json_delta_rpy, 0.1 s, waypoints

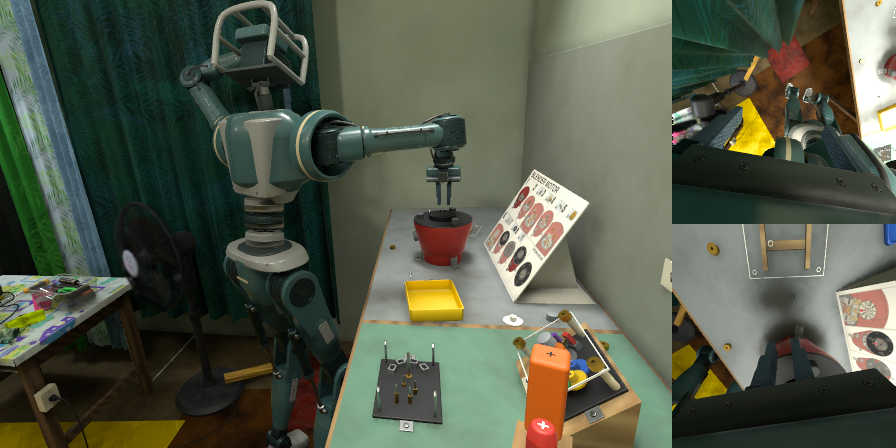R 538 -256 169, 1 -1 -100, 47 -88 1, 20. L 247 252 523, 0 0 -100, 0 -100 0, 110. Base. Camera -626 -987 541, 63 71 -30, 73 -68 -8

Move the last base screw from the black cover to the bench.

{"right": {"position": {"x": -45.2, "y": 9.6, "z": 15.0}, "rotation": {"roll": 0.2, "pitch": 0.2, "yaw": 1.6}}, "left": {"position": {"x": -0.1, "y": 0.0, "z": 0.1}}, "base": {"forward": 0.0, "left": 0.2, "turn_left": 0.0}}
